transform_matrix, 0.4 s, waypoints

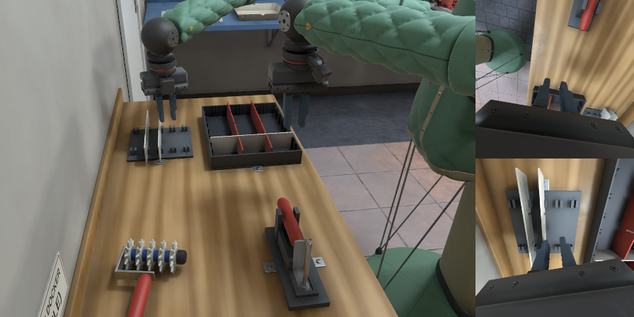R 876 114 948, -1 0 -100, -91 -42 1, 20. L 563 320 1043, 0 0 -100, 98 20 0, 20. Camera 644 1129 1436, 4 -86 -52, -100 -5 1
right matrix: 0.418 -0.908 -0.010 0.876 -0.908 -0.418 0.004 0.114 -0.008 0.007 -1.000 0.948; gripper: 0.020
left matrix: -0.195 0.981 -0.004 0.563 0.981 0.195 0.001 0.320 0.002 -0.003 -1.000 1.043; gripper: 0.020

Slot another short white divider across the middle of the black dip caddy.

right matrix: 0.199 -0.980 -0.001 0.901 -0.980 -0.199 0.003 0.112 -0.003 0.000 -1.000 0.938
left matrix: -0.194 0.981 -0.007 0.562 0.981 0.194 0.004 0.319 0.006 -0.006 -1.000 1.043
